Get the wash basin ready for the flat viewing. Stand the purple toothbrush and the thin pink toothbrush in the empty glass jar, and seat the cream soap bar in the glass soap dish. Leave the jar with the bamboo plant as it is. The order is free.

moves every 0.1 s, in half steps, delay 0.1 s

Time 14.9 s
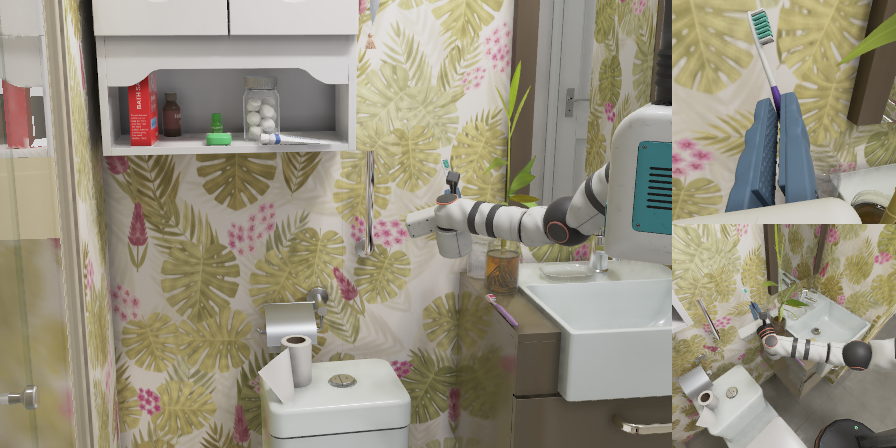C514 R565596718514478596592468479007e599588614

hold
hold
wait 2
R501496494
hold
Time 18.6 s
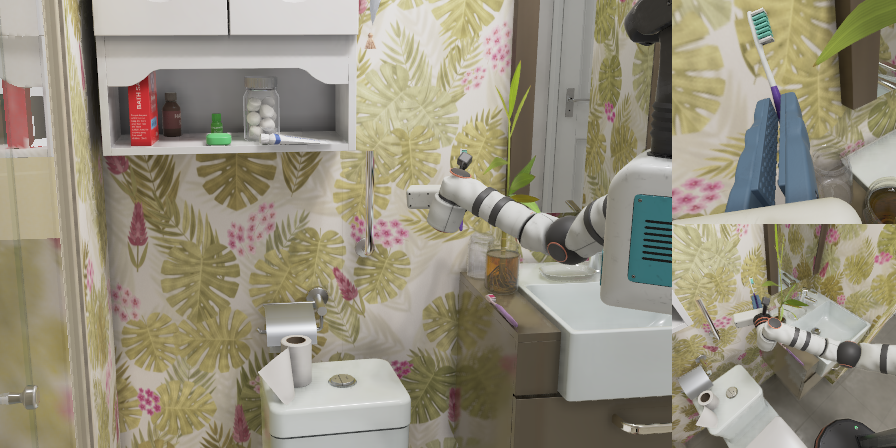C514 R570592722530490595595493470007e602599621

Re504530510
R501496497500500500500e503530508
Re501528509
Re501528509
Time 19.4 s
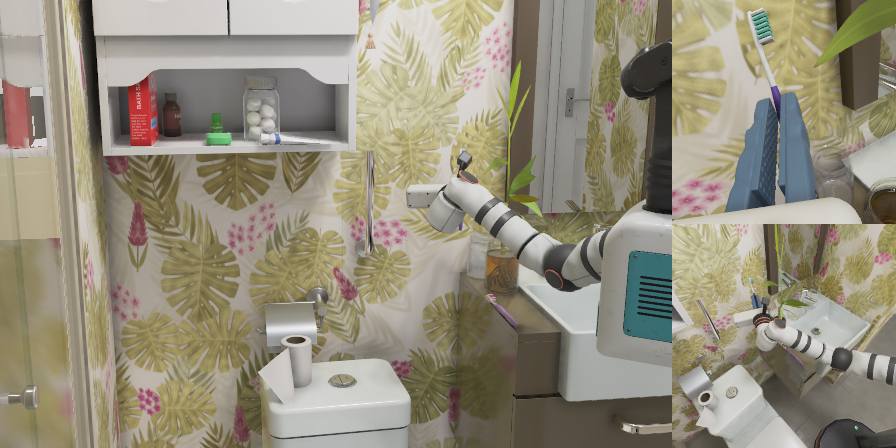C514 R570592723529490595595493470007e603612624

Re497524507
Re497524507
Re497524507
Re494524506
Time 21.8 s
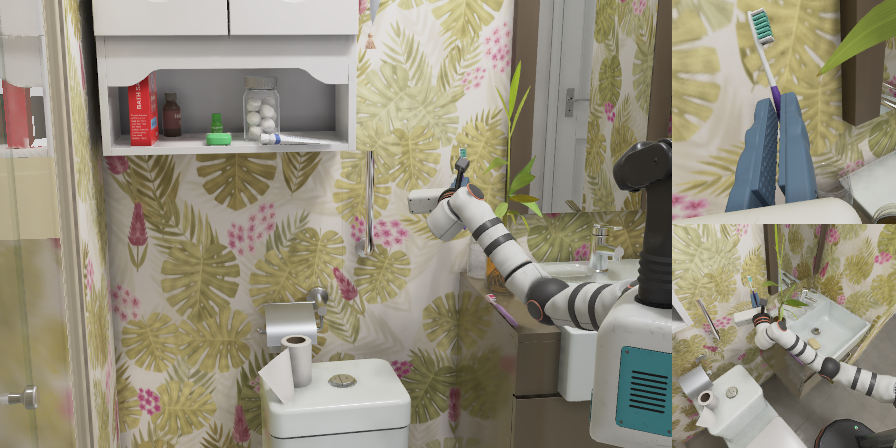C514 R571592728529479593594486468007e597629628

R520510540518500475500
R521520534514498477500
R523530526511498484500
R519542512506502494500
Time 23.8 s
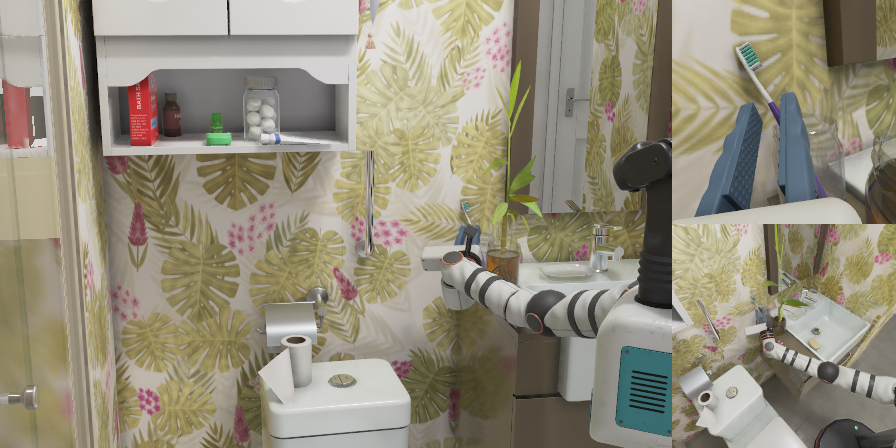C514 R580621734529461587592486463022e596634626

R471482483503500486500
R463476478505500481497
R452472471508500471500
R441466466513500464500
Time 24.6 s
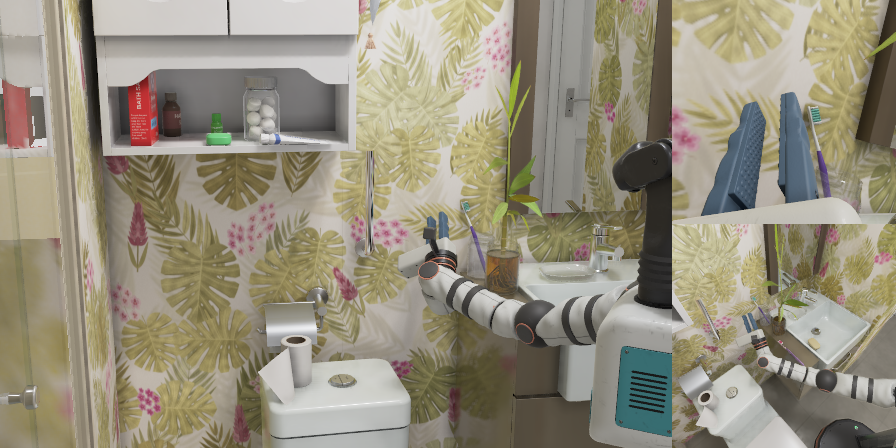C514 R556610723505440580576451458019e590637621

R436472450524498452500
R436474450524498452500
R437476452525498454500
R438480453525498454500
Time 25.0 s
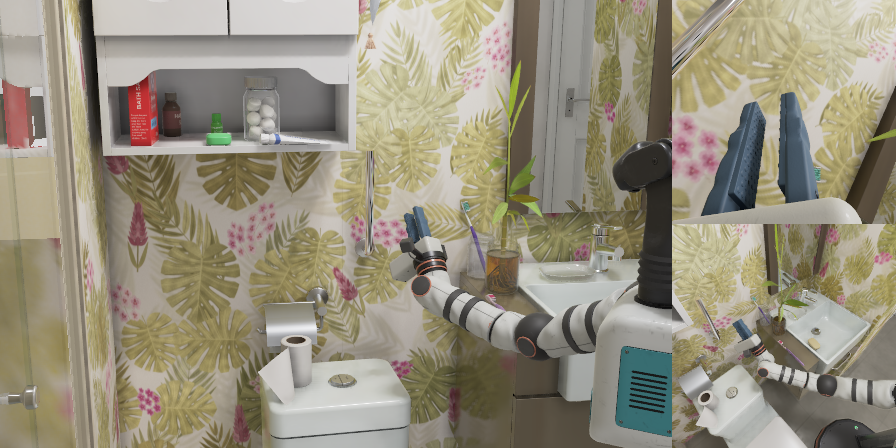C514 R541604713480429567555435448019e590642618

R440482460524498452500
R444482466523500450500
R447482472522502449500
R449484475522502449500
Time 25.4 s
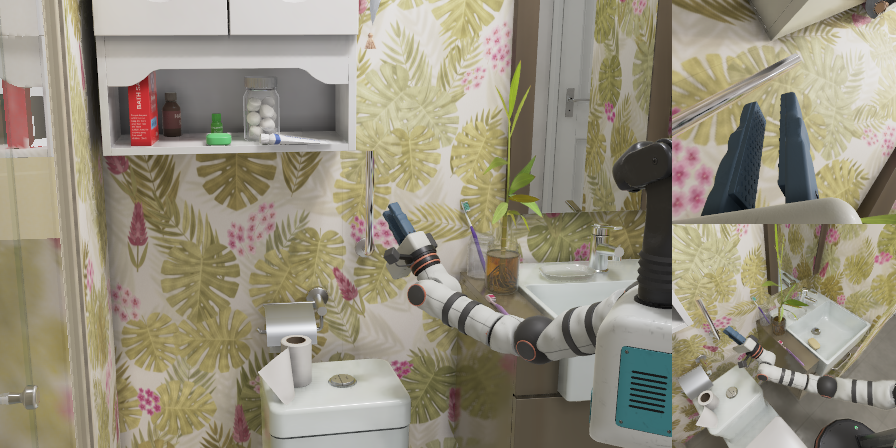C514 R527601705453431555529429436019e590643617

R454484479522504449500
R459486483523506450500
R464488487524508452500
R468490487525508454500
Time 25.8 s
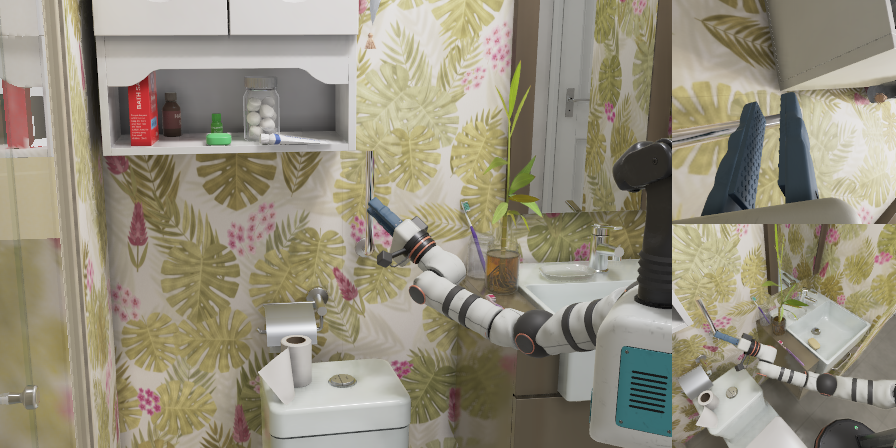C514 R517598702431445547499436423019e590641619

R475490487525508456500
R479492489526508458500
R484496489529508459500
R487500487529508459500
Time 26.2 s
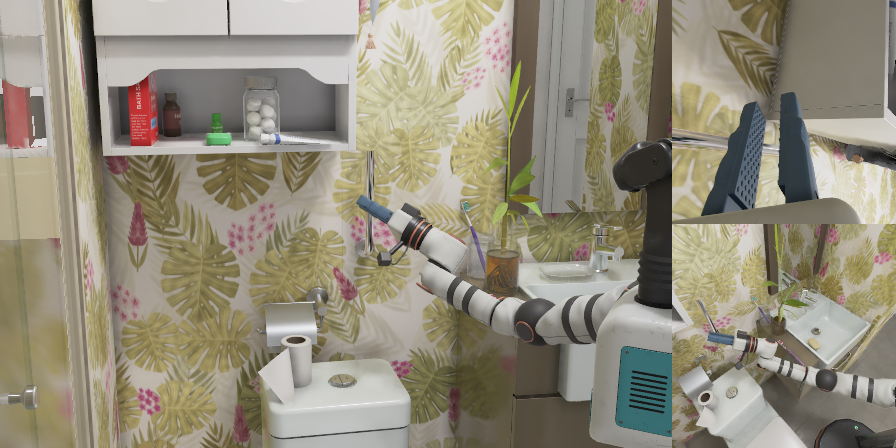C514 R511597700418462543475456414019e590637622

R492502486529508459500
R496504486531508459500
R500506486533506458500
R504508483534506456500
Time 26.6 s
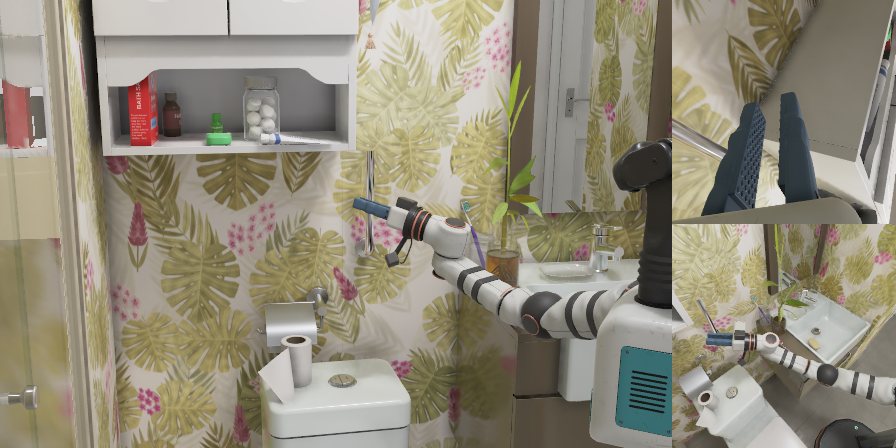C514 R509598697412479542460487409019e594634625

R509512480536506452500
R512514478537504449500
R517516478537504449500
R523516476537504449500
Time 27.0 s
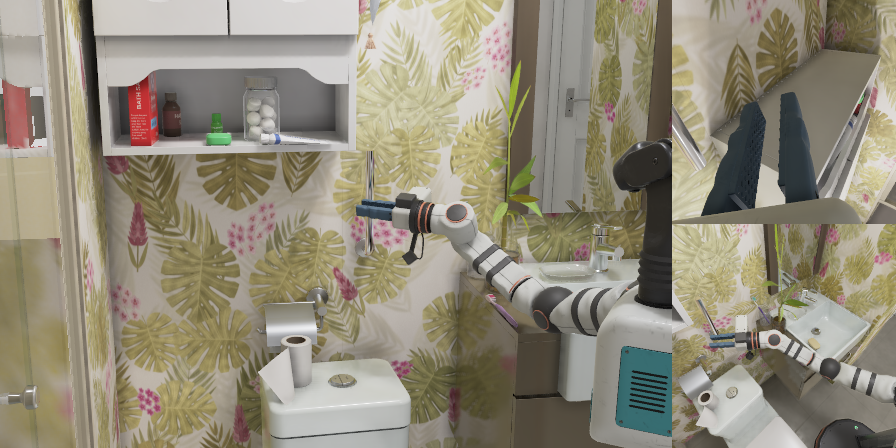C514 R511601694410501544458527413019e600633628

R530518477534502448500
R535520476533500447500
R541522475532498445500
R545522474530498446500
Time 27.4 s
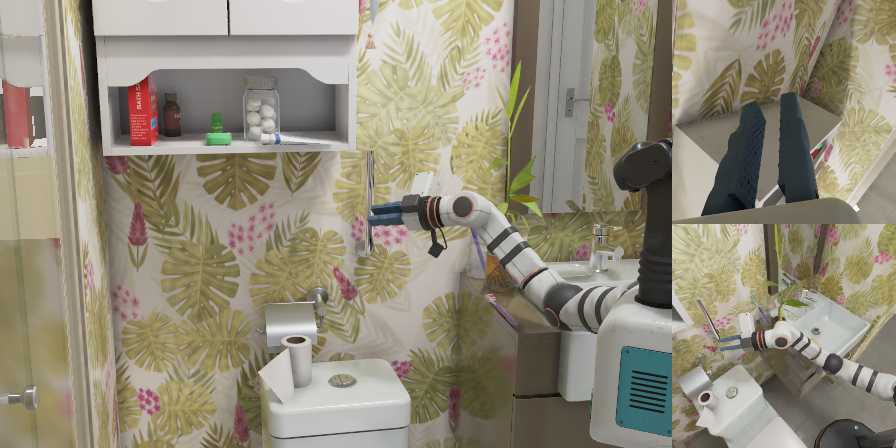C514 R518606689416524549475562426019e606633630

R549524472530496446500
R551528473527494445500
R556530473526492444500
R560530472526490444500
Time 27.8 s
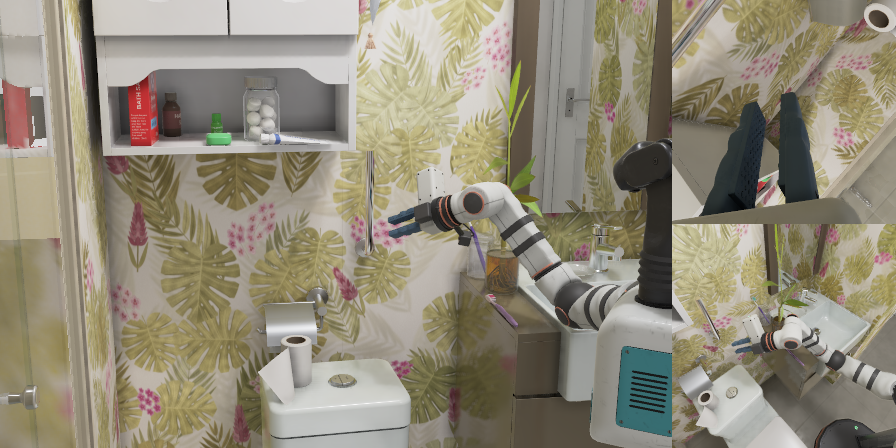C514 R529612684429545555507581442019e611632632

R567532471526486444500
R569536471524484443500
R572538472521482442500
R576538474520480441500
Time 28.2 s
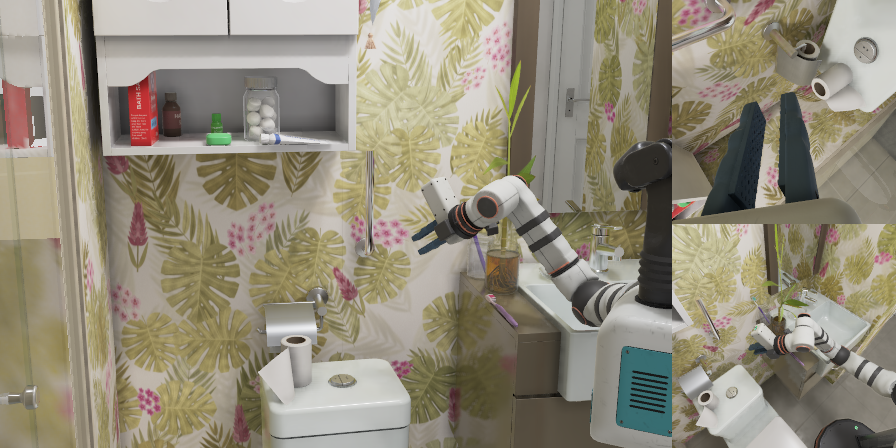C514 R544619679446560559547580462019e619632633

R577538476517478440500
R578538478513476440500
R580536481508474441500
R579534484504474441500
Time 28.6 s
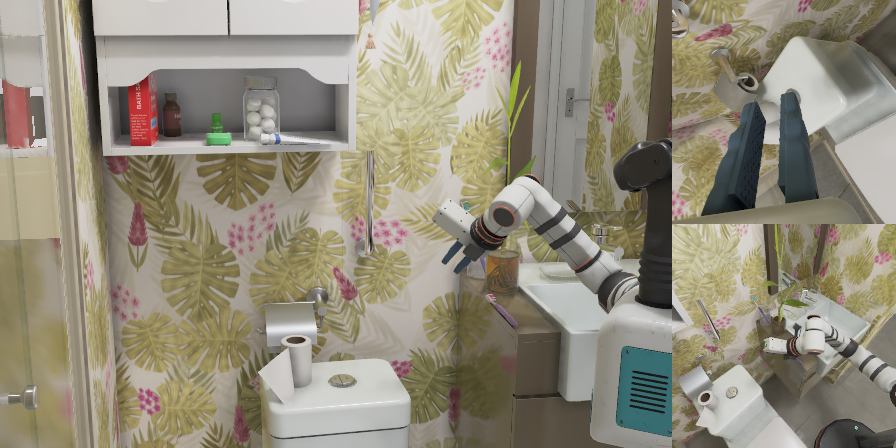C514 R562628674467572561582554482019e631628634

R578532485500474443500
R573530485498474443500
R569526486492476446500e527474495
R563522487489480452500
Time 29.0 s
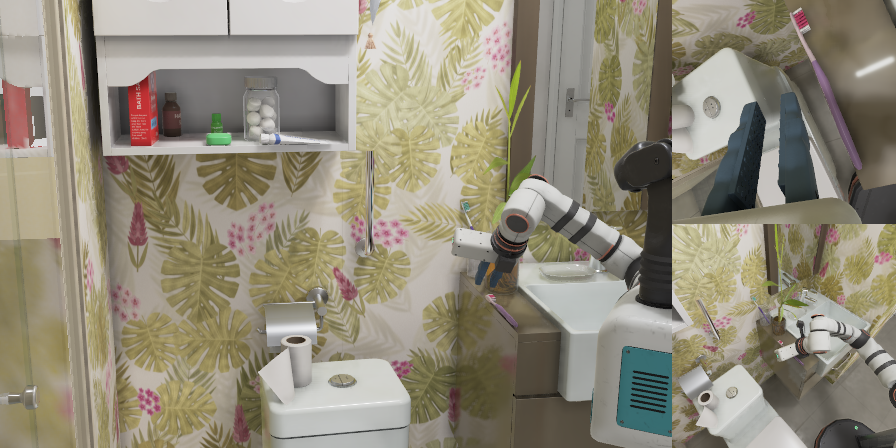C514 R579635672489581558599513500019e643619633

R552516489489486460500
R537510491490490469500
R522506494492494479500
R511504495495496489500
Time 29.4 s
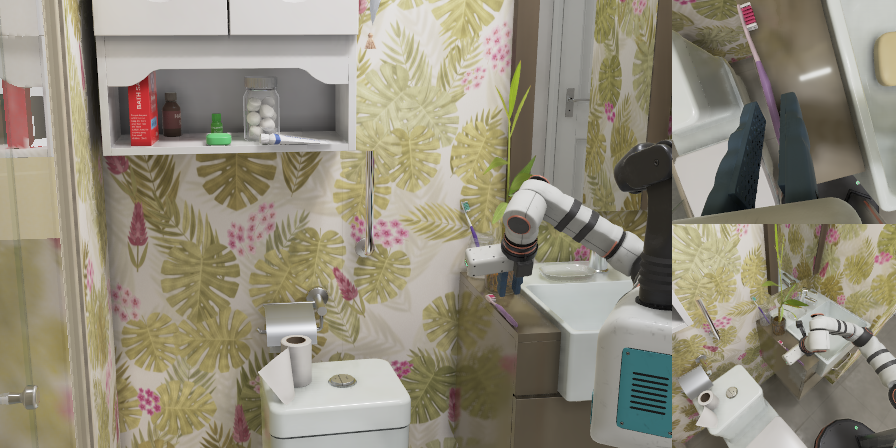C514 R589638670507585552598486511019e645617632

R505502497
R501500497499500498500
hold
hold
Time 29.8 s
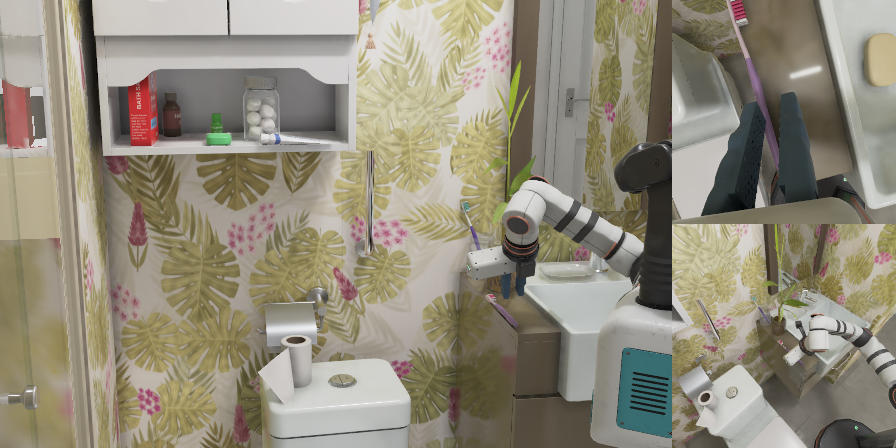C514 R590639670509586550598483512019e645617633

hold
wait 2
R497498499
hold
hold
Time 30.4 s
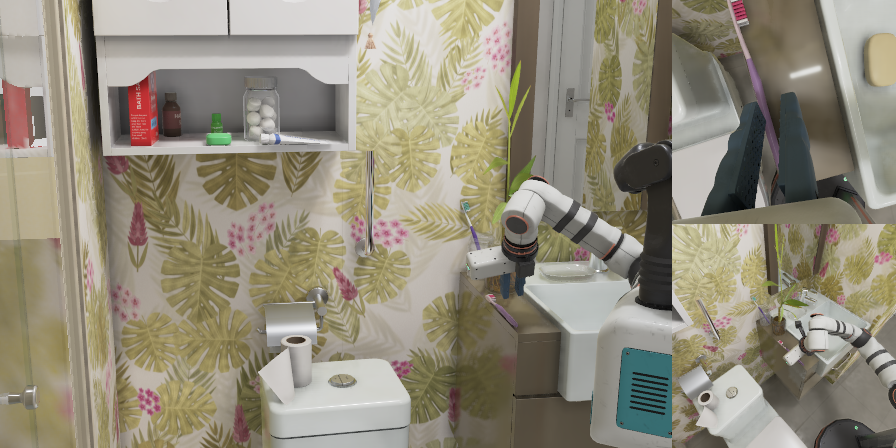C514 R590638670509586550598482512019e644618633

hold
R493510507
R487520517
R482526525
R482528528
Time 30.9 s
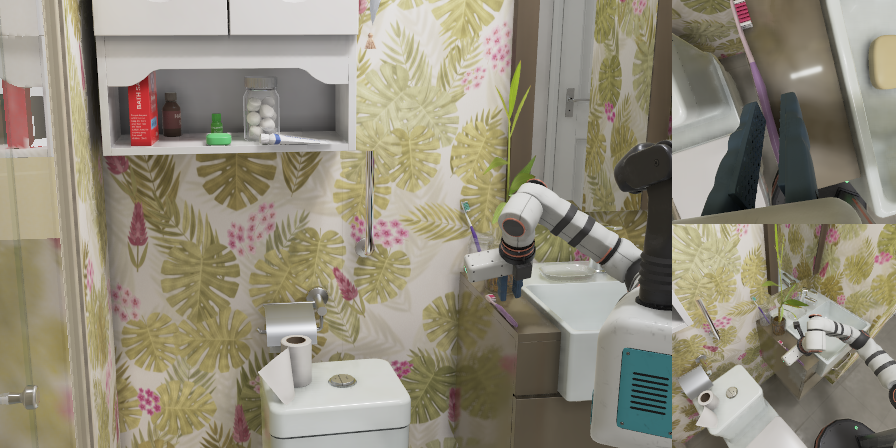C514 R589641672509586550598482512019e643621633

R487524525
R494518520
R497512514
R498510508501502502481
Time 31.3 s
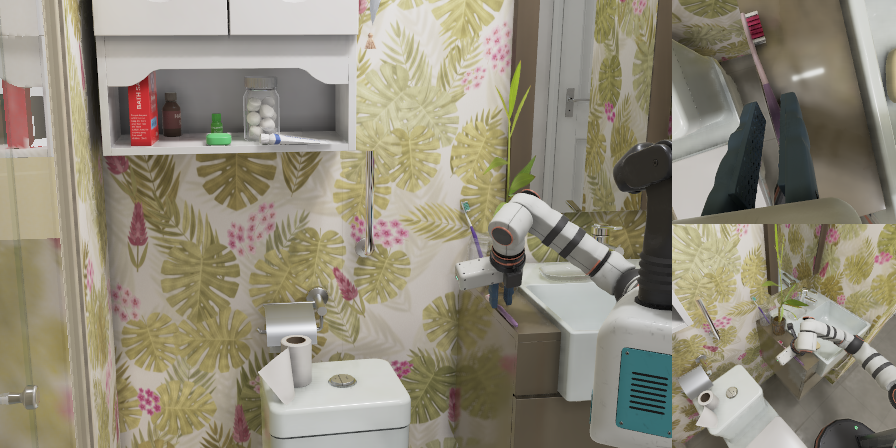C514 R586647678510586550598482512019e639626633

R495504503
R494500499
R496498498
hold
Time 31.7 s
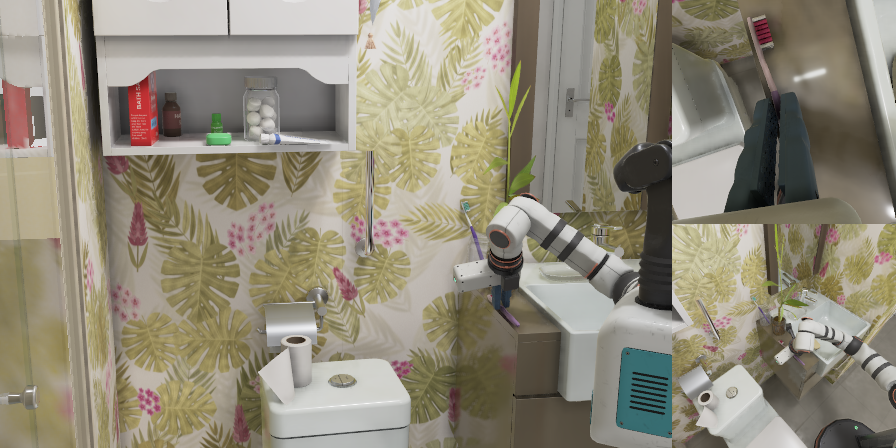C514 R586648679509586550598483511008e638628633

R499498498
hold
hold
R501490490
R499480484502498503500
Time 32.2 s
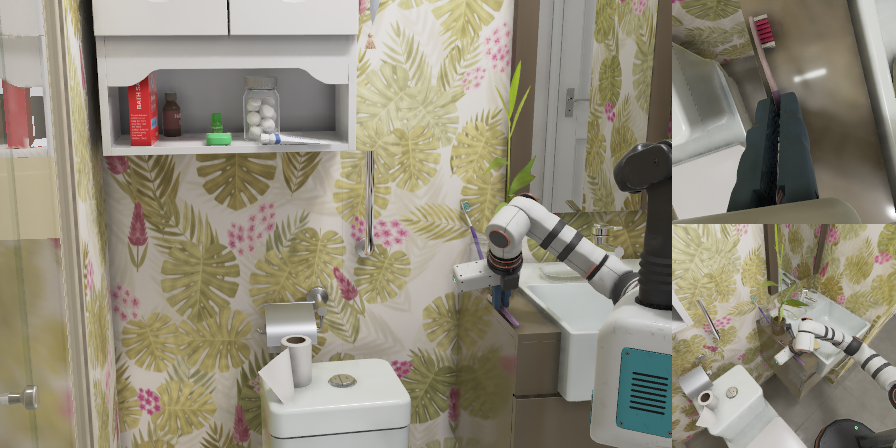C514 R585648679509586550598483511007e638628633

R487474487506500513500
R474472492510506524500
R458468493511512538500
R445462491512516546500
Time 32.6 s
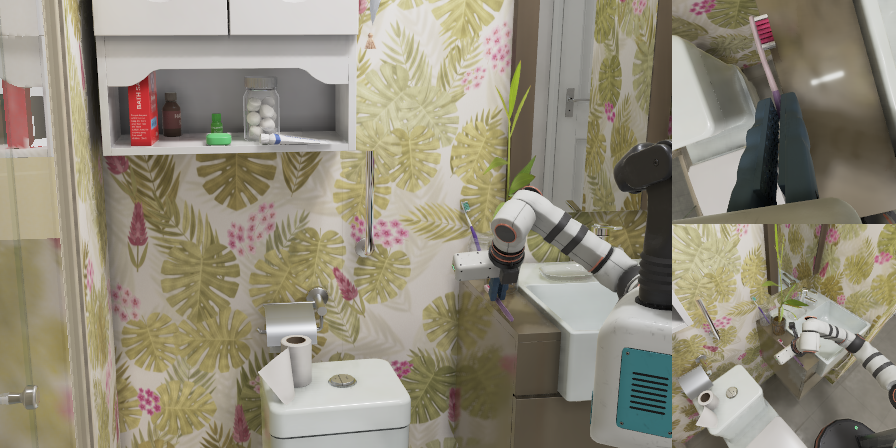C514 R582642677499584555600496507007e640625633

R437458494508520551500
R432458497505524553500
R430458501500526557500
R429458504495526557500
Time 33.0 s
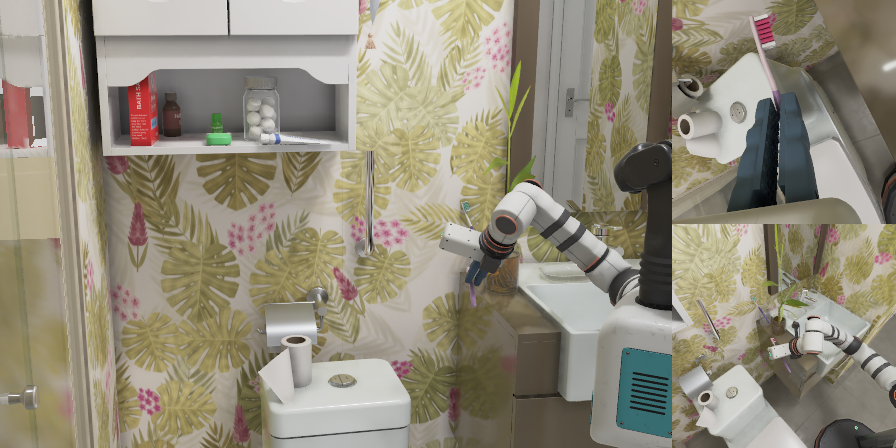C514 R568633676477576561593535491007e636626634

R430458508493526556500
R428456509489526558500
R429456511485524559500
R431458514482522558500
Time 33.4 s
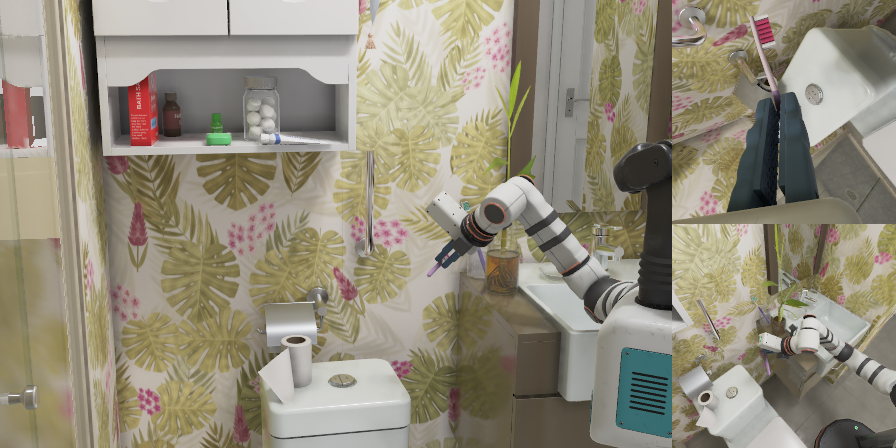C514 R552624678458567561565570470007e625631634

R432460516481520557500
R433460518478518556500
R436462518476516557500
R441466518476512557500
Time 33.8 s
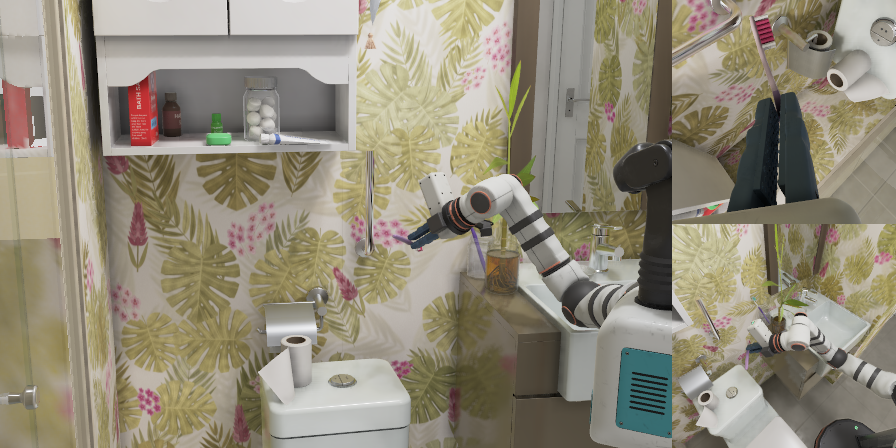C514 R537615682440555559525582449006e615632633

R446470519475510555500
R449472520474508556500
R453474519473506555500
R458474519473504555500
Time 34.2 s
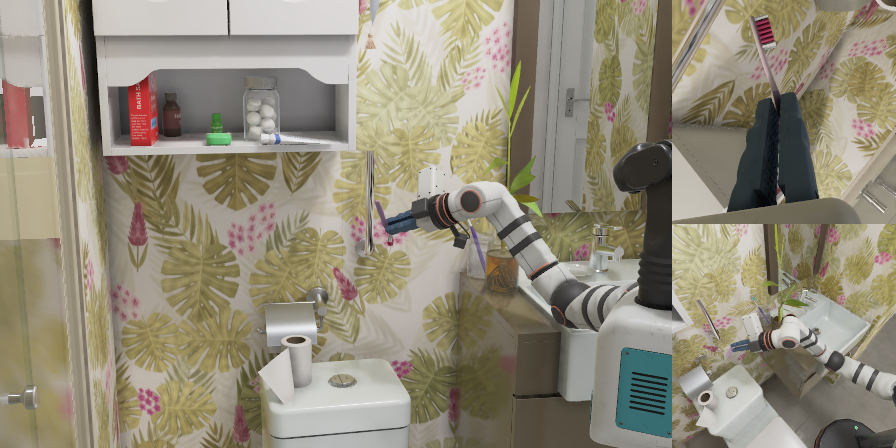C514 R525609687424537554487572432006e609632632

R461476517473504555500
R467476516473502555500
R473478517472500553500
R479478515470498551500
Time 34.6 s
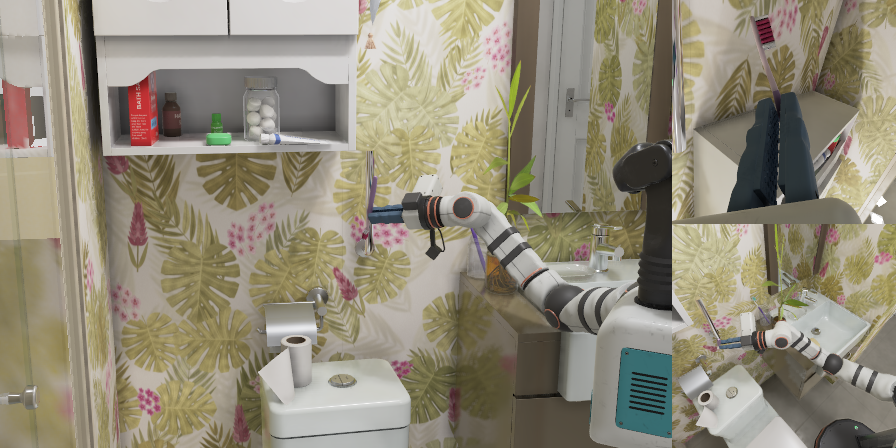C514 R517603691414515549461545419006e606633630

R483474515469496552500
R488472515469494552500
R495472515468494551500
R500472514467494549500
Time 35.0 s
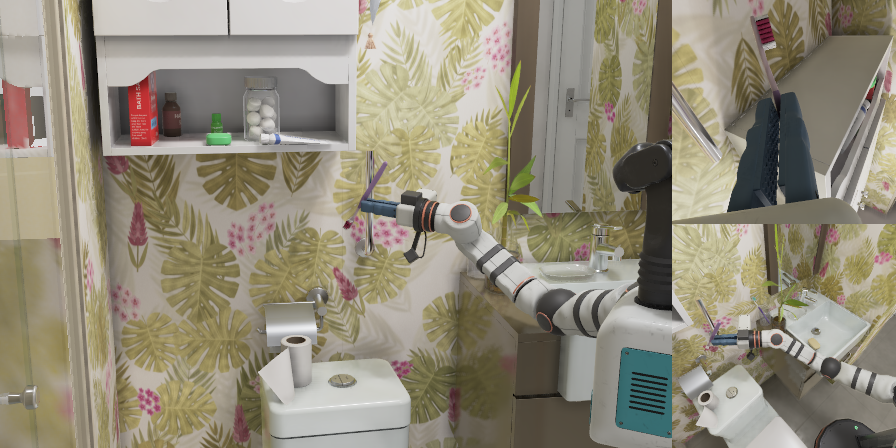C514 R513598695411492545455506411006e602634629

R501470513470494547500
R505472511471492544500
R508474509472492543500
R511476507474492542500
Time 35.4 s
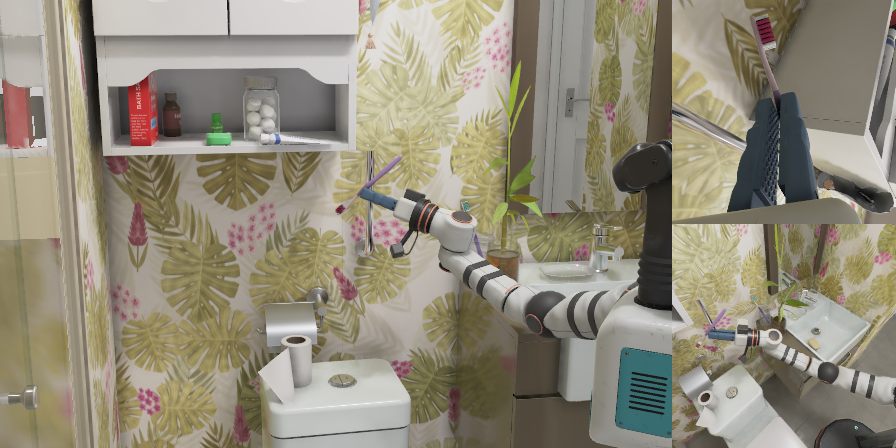C514 R514592699415472544465470411006e596634626

R515480505476492541500
R519482505478490540500
R523486502479490541500
R525486503479490541500
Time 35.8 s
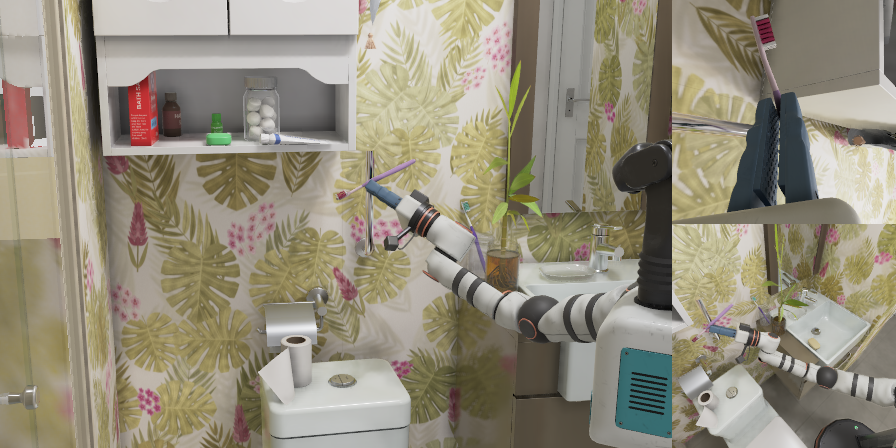C514 R517589701423455545484446418006e592636623

R528488504479488541500
R533488503480488543500
R536490506481488545500
R541490510481488549500
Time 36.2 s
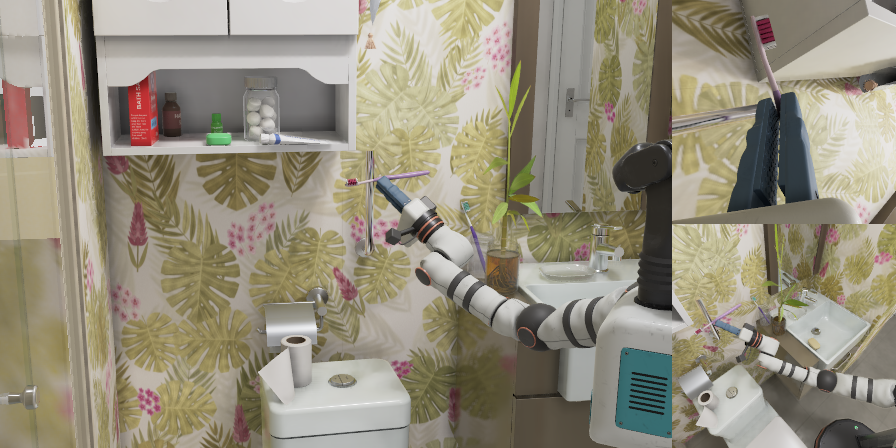C514 R524587703436439547512432427006e591639621

R548492513480488552500
R552494515480488552500
R559496520482490551500
R565498528481492549500
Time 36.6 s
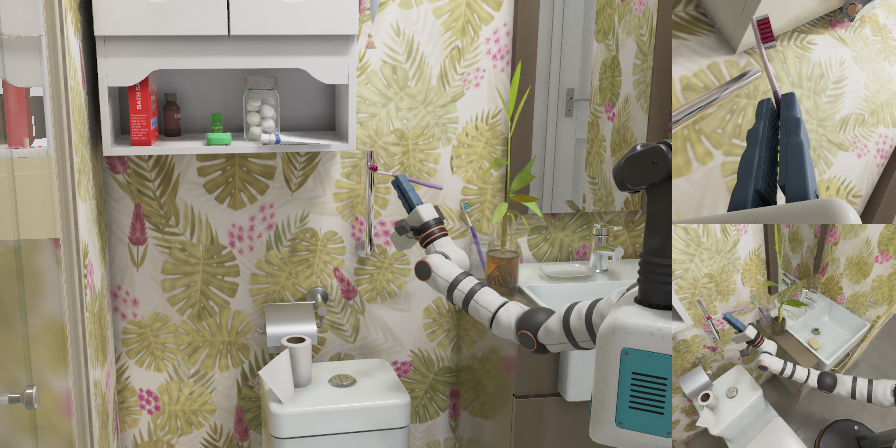C514 R534586707458425552545434440006e591640621

R571502539479494550500
R578506546478496549500
R576512551477500542500
R571516550477504535500
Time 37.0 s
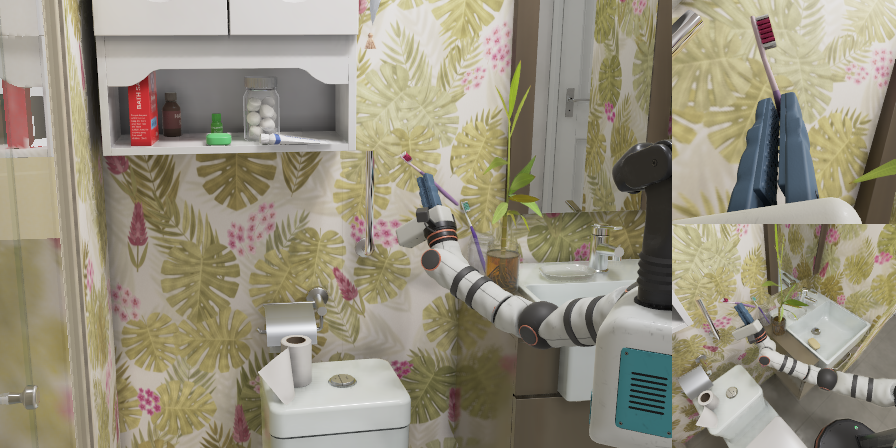C514 R550587716484423562569447452006e592638622

R559516541482504528500
R545512531487502520500
R528508518491502512500
R517504508495502508500
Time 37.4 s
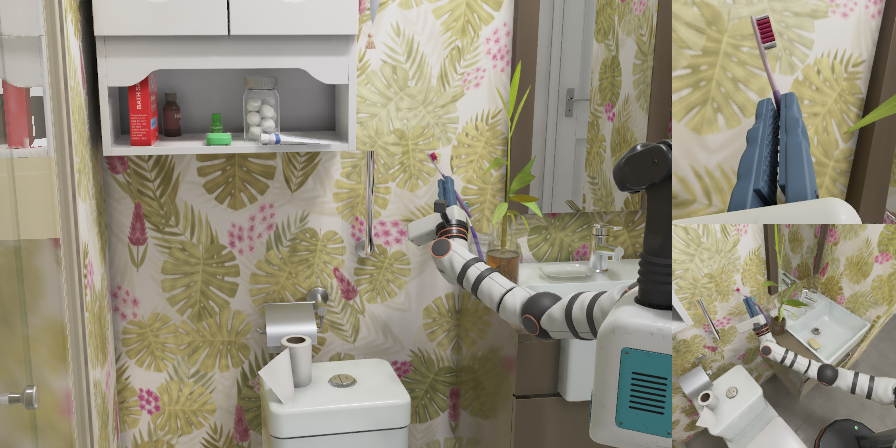C514 R562591725500430572578455456006e594635625

R508500502
R503498498498500501500
hold
hold
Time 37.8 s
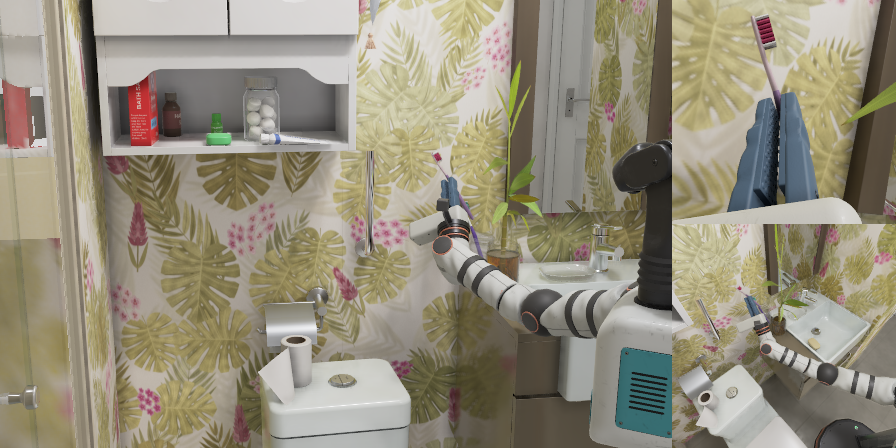C514 R563591726502432573579456457006e594633625

hold
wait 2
R503496493
hold
hold
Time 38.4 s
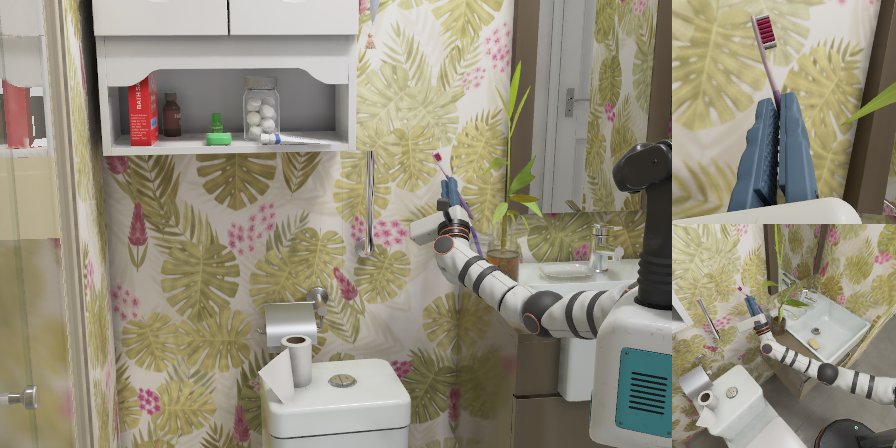C514 R563591726502432573579456457006e595634625

hold
R512504504498500504500
R526512515495502510500
R537520522491502515500
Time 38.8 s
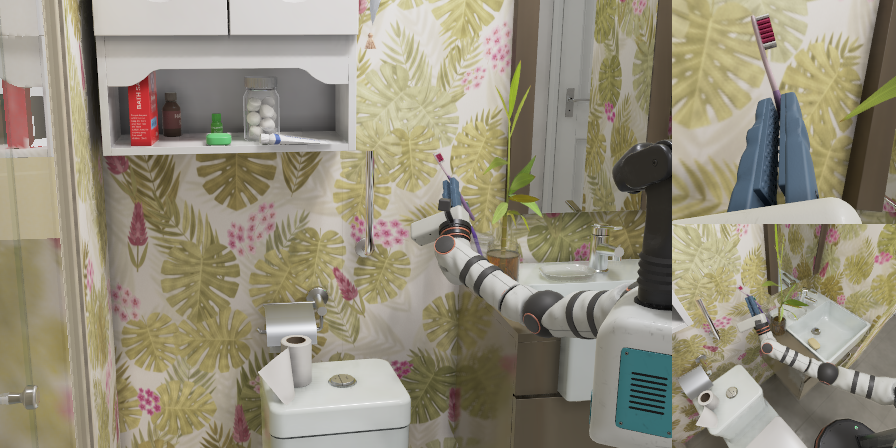C514 R565592728504433574579457457006e595634626

R541528524487502520500
R542538519485504526500
R538546512486504527500
R532552506486504527500
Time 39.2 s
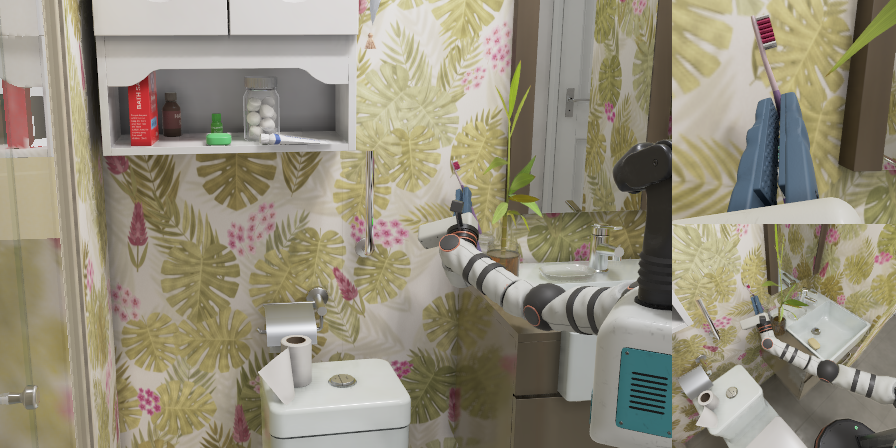C514 R574600733516442580585467459006e595631627

R529552501488502531500
R522552498491498531500
R517550497495496529500
R511542495498494523500
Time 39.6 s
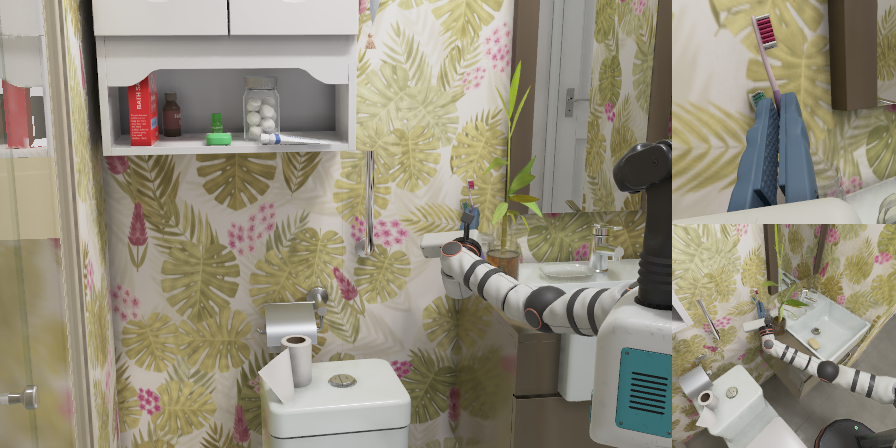C514 R579612734528453584591484461006e596632627

R507534496498494513500
R505526497499496506500
R502518496498498501515
hold
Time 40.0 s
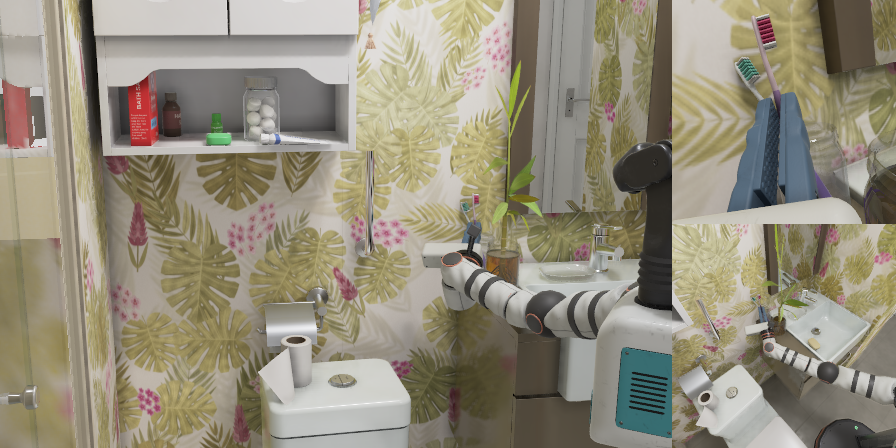C514 R580620734528457586593491465006e596634626

R501500494
hold
R502496496
hold
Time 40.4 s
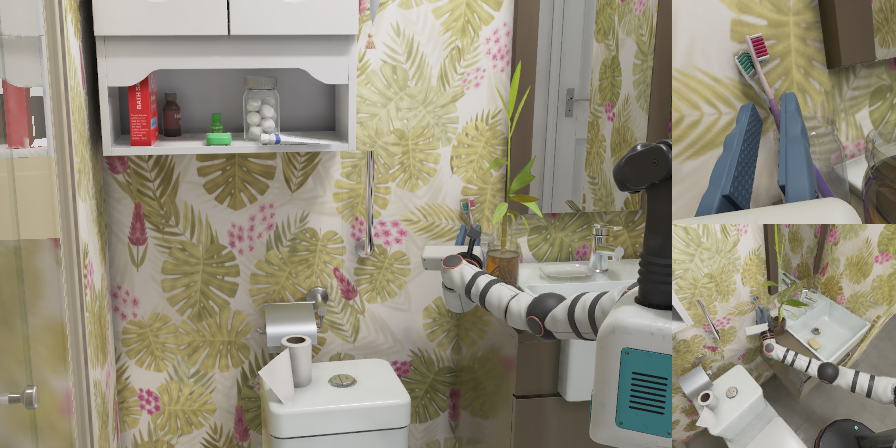C514 R580621734528457586593491465022e597635626

hold
R498498485499506498500
R494500475500514496500
R489498471500516496500
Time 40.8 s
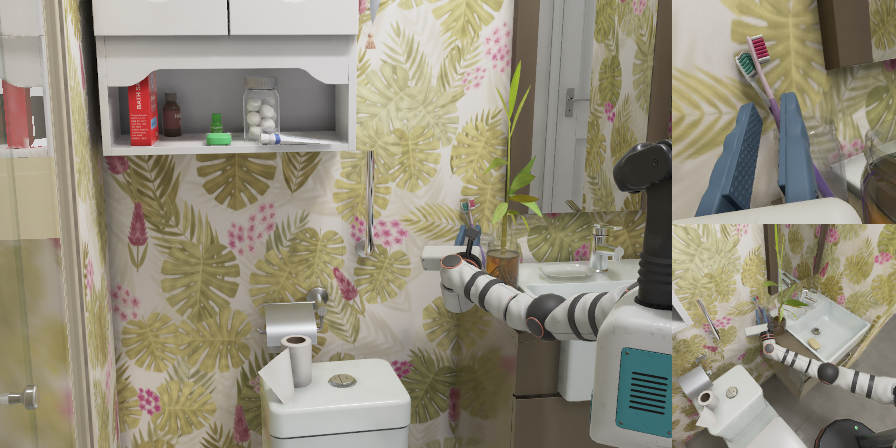C514 R580621732531458585592490462022e597636626

R482490467500512493500
R470480467503506489500
R455470469507502484500
R436458464510496478500
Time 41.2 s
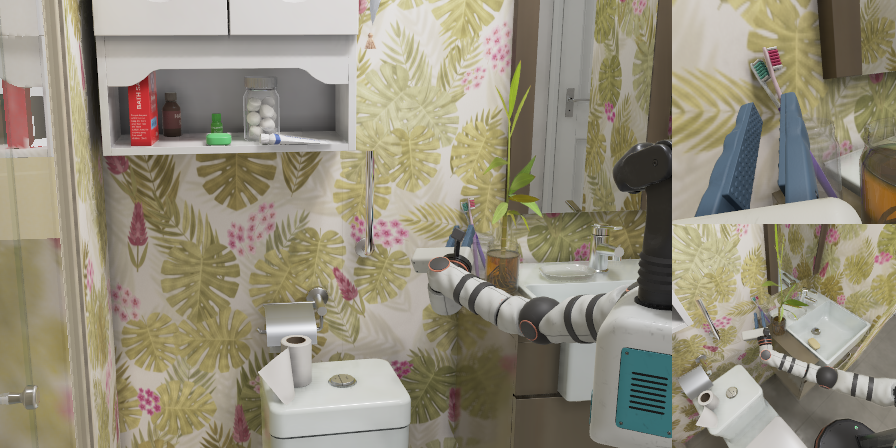C514 R574618726534454582588484455022e593636623

R422450457513490471500
R421448452517486466500
R421452452519482462500
R423460451520482460500
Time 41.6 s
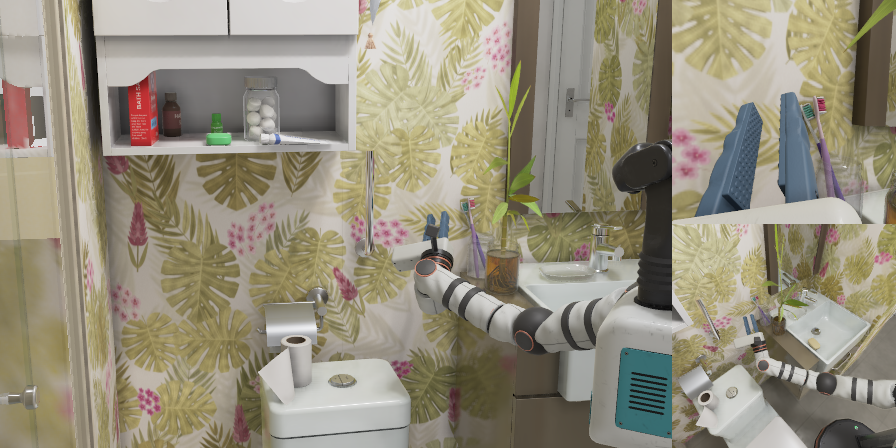C514 R556608718515440579586468460022e590640620

R428468453520482457500
R432478455520484457500
R437486459519486455500
R437490466518488453500
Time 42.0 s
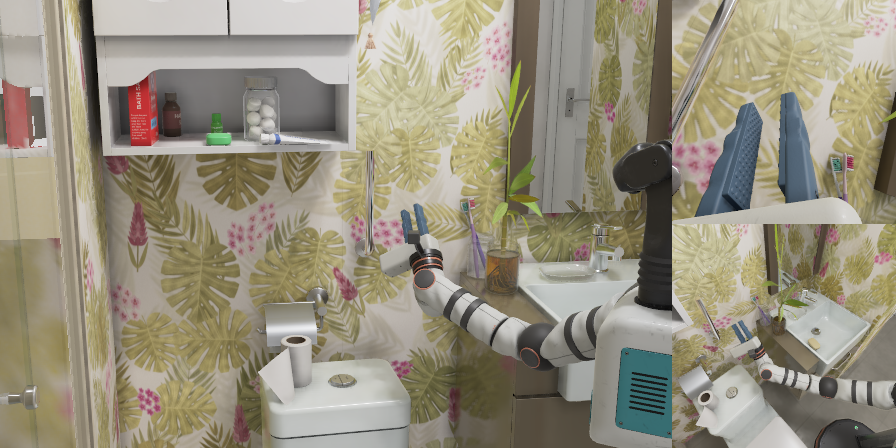C514 R540602708485430570577447464022e591646617

R438492475519492451500
R438494480519494451500
R443496484517496452500
R448498485517500452500
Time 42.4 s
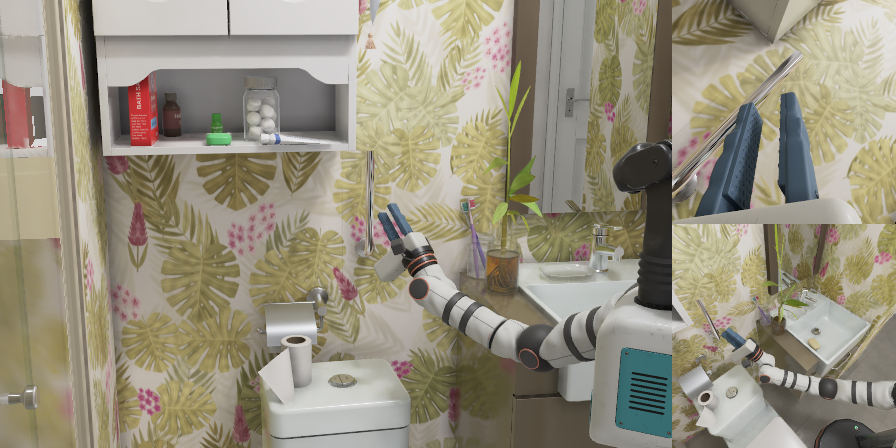C514 R526601704455432558555428459022e591647616

R456496485517502452500
R461496486519502455500
R467496488519504458500
R469498488520504460500
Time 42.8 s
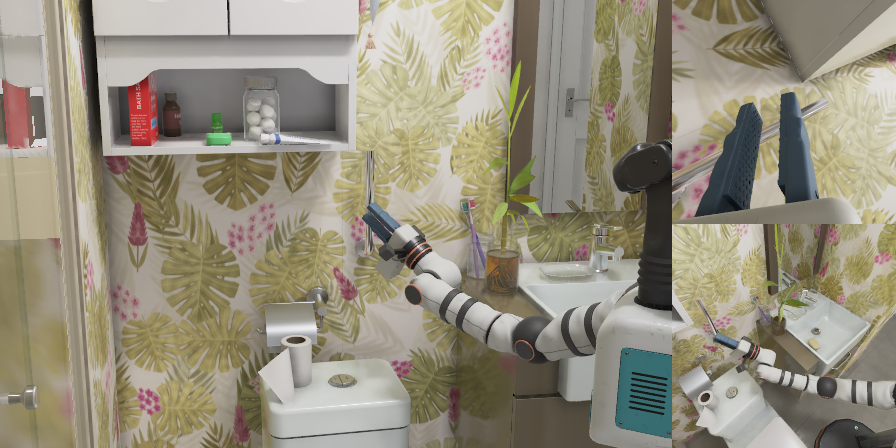C514 R516601702434445551527419448022e589643617

R473498491522504460500
R475498490522504460500
R478500488524504459500
R481498488525504461500
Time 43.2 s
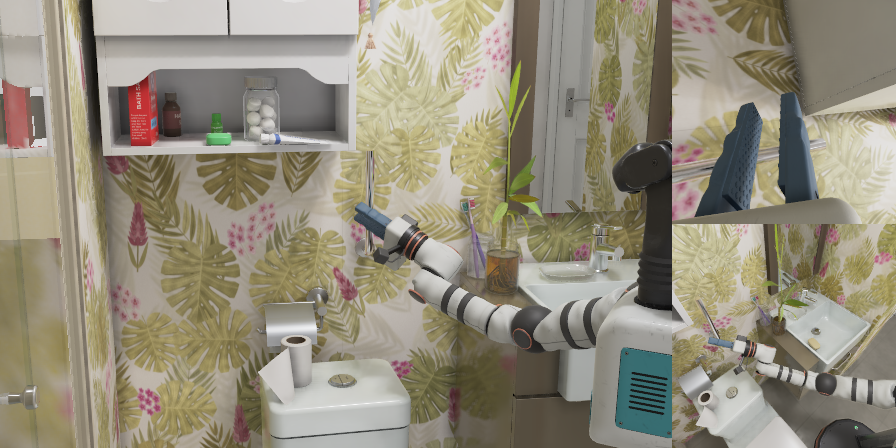C514 R510601700421459546501424435022e589639619

R484500489525502461500
R490502487527502460500
R493506485529500459500
R498508482530500458500
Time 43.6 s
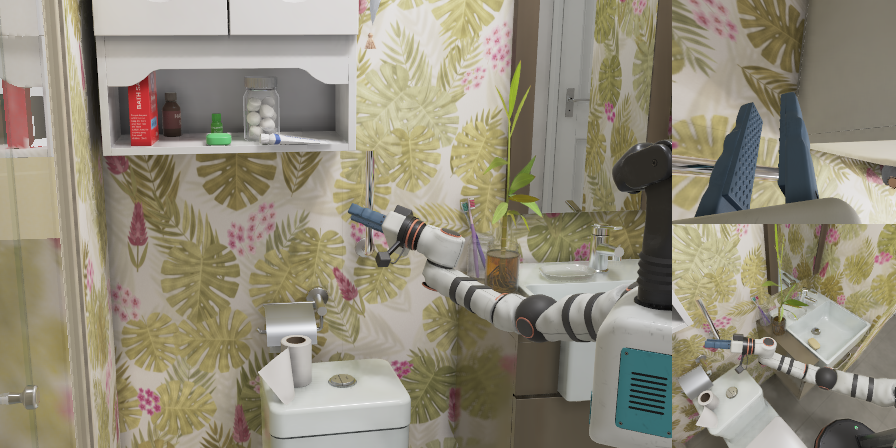C514 R507602698413476542478442422022e591635623

R502510477531498455500
R508514474533498451500
R514516470533498451500
R519518467532496449500
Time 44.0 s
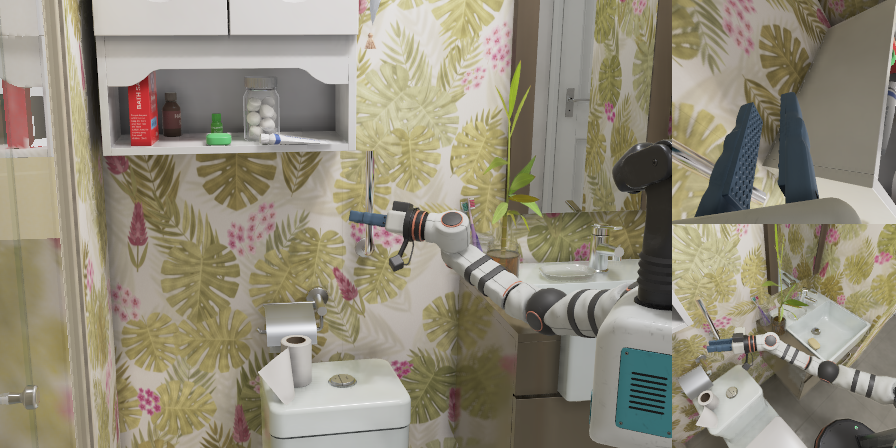C514 R508605694408498539463472411022e597633627

R525518464531496448500
R533518463528496447500
R541520463524494448500
R549524461522492449500
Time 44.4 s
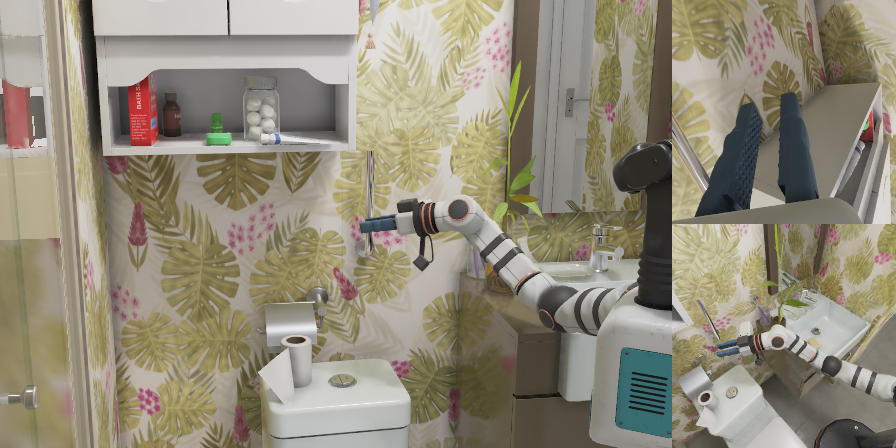C514 R514609687412525540460507408022e603633629

R555526459521490447507
R561528458520490448500
R567530456517490447537
R573536455516488446500
